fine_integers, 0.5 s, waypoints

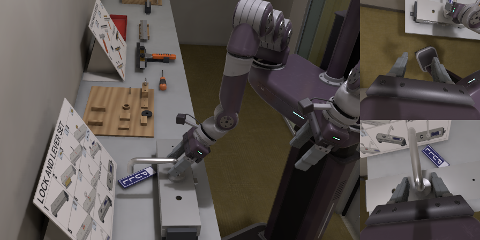R 493 -51 123, 55 -25 -80, -42 -91 0, 56. L 348 254 345, 22 -29 -93, -53 -84 14, 60. Base. Camera 969 685 879, -46 -69 -56, -86 50 8
49305,-5083,12279,27861,-6098,9404,5634,34751,25412,34547,27831,-7641,4240,5968,0,0,0

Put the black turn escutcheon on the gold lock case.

47396,-4386,16272,27865,-6403,9329,5634,34795,25432,34530,27828,-7640,4238,5968,-1,8,5
